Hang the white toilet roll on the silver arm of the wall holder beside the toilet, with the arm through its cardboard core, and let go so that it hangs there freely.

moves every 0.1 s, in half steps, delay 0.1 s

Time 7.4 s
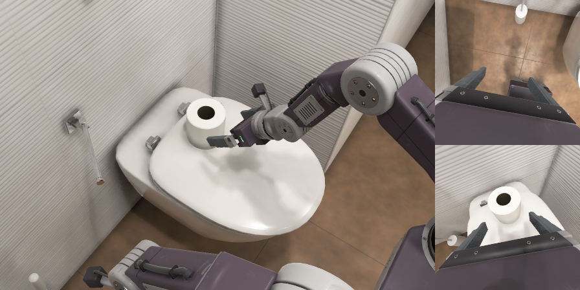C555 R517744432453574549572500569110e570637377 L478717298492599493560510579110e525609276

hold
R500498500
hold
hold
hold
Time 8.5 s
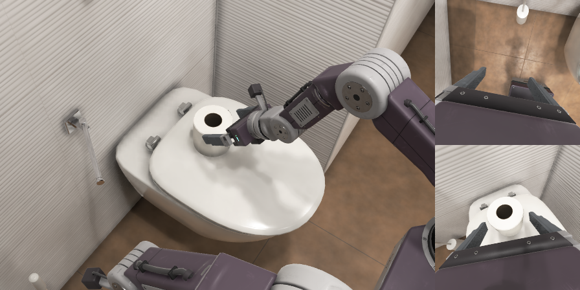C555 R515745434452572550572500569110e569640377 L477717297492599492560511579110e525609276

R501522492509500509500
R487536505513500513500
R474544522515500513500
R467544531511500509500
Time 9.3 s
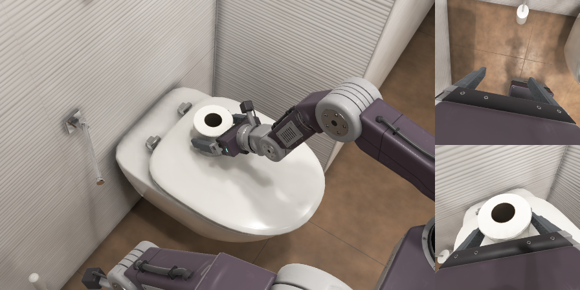C555 R507759441446562557572500569110e566660380 L477717297492599493560511579110e525609276

hold
hold
R500496498500500502482
hold
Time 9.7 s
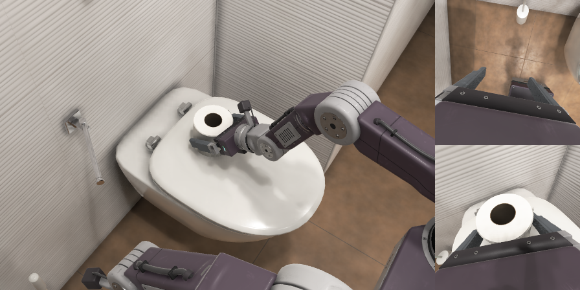C555 R506759442446562557572500569110e566662380 L477717297492599493560511579110e525609276

R500498500
hold
hold
hold
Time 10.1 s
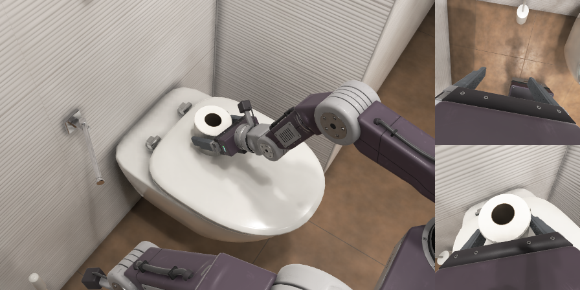C555 R506759442445561557572500569095e566662380 L477717297492599493560511579110e525609276

R507480493500500498500
R511458485500498496500
R511438469507488487500
R507430448514476477500
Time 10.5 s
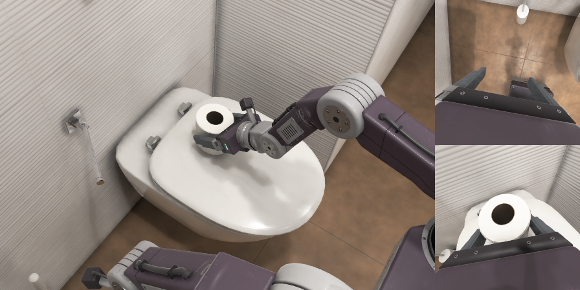C555 R508754440446562557571498570094e566657380 L477717297492599492560511579110e525609276

R499430430523464472500
R490436419527458470500
R482444412529456471500
R475450407531454471500
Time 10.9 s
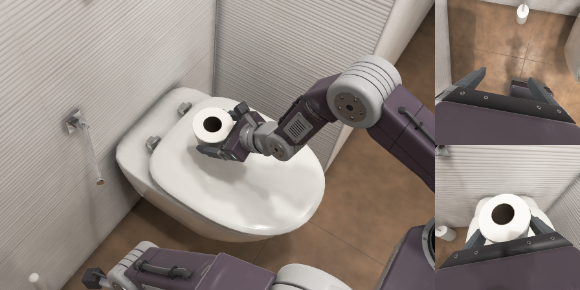C555 R507740424445564553548473583094e565640373 L477717297492599492560511579110e525609276

R469456405533452473500
R465460404532452477500
R459464404532452479500
R455468405534452481500
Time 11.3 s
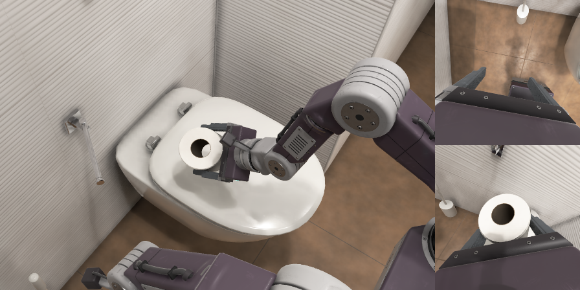C555 R500732405439563548511447584094e562630361 L477717297492599492560511579110e525609276

R451472407536452483500
R447474408538452486500
R442478410537454488500
R436480411539456490500
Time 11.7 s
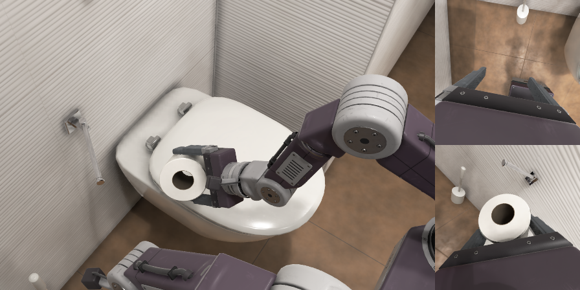C555 R489726385431559542476427564094e559626350 L477717297492599492560511579110e525609276

R432482415541456492500
R427484419545458496500
R419486424546460498500
R414490429546464500500
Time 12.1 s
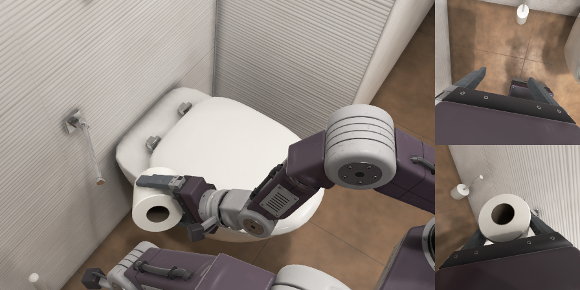C555 R474723367422551537457414528094e554629339 L477717297492599492560511579110e525609276

R419492442544470504500
R428496455538476506500
R445496471529482507500
R462496482520490506500
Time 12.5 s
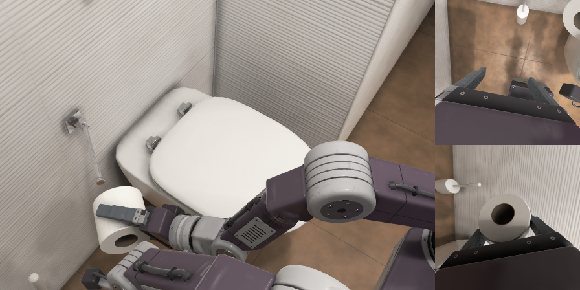C555 R457722356414539534456411492094e549640332 L477717297492599493560511579110e525609276

R481498492510496505500
hold
hold
hold
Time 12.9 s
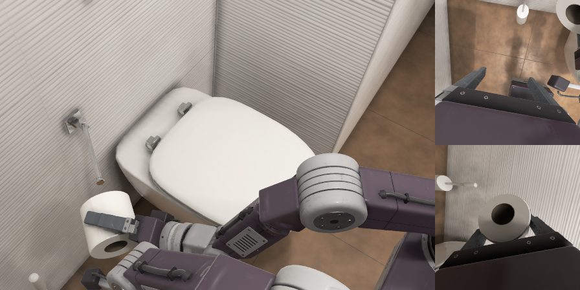C555 R453722354413535534458410485094e547645330 L477717297492599493560511579110e525609276

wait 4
R502496502
hold
hold
hold
R498498518500498500500
R492500537
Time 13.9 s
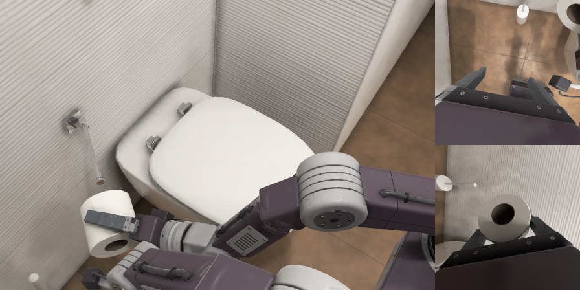C555 R453722355413535534459410485094e547645331 L477717297492599493560511579110e525609276

R487502549500498500500 L502498500
R487502553500498500500
R487498553
R485496551
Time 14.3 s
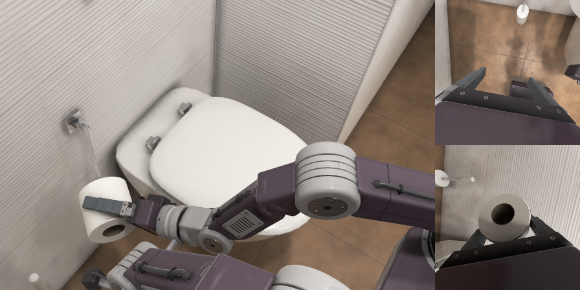C555 R450723364412535532458410484094e547647337 L477717297492599493560511579110e525609276

R483496553
R479496556
R478496564
R477498570
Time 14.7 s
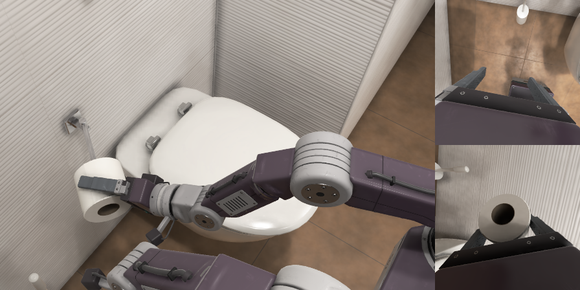C555 R446723376412535532458410484094e547651344 L477717297492599493560511579110e525609276

R477504568
R480508560
R486510545
R491508531
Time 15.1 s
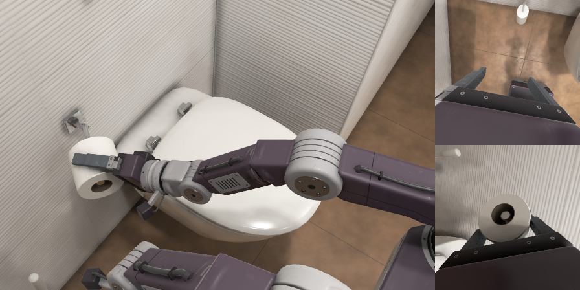C555 R440724390412535532458411484094e548660352 L477717297492599493560511579110e525609276

R496504516
R500500504
hold
hold
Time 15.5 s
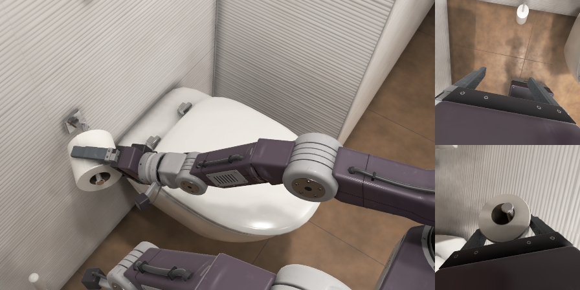C555 R439726394412535532458410484094e549666354 L477717297492599493560511579110e525609276

hold
hold
hold
R500496496
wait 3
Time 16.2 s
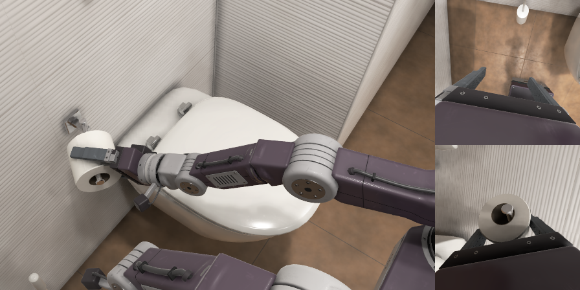C555 R439726394412535532459410484094e548666354 L477717297492599493560511579110e525609276

R502498500500500500516
hold
hold
hold
hold
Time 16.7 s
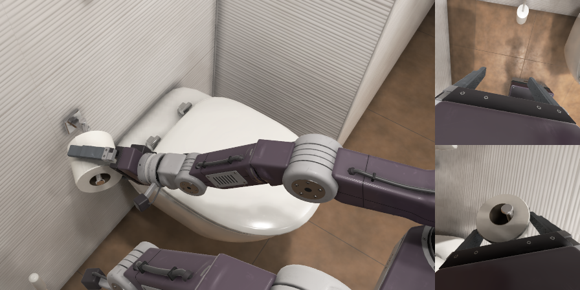C555 R439726394412535532459410484110e548666354 L477717297492599493560511579110e525609276

hold
R510496497
R523490492
R537484488
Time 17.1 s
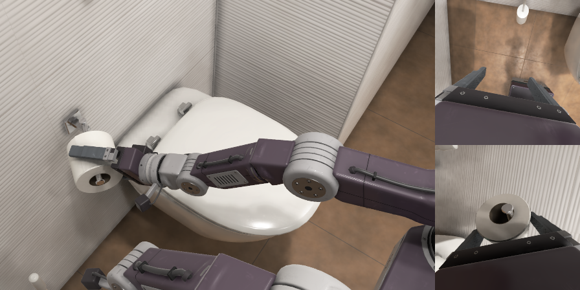C555 R440725393412535532458410484110e548665354 L477717297492599493560511579110e525609276

R548478483
R556474479
R563472476
R567472476
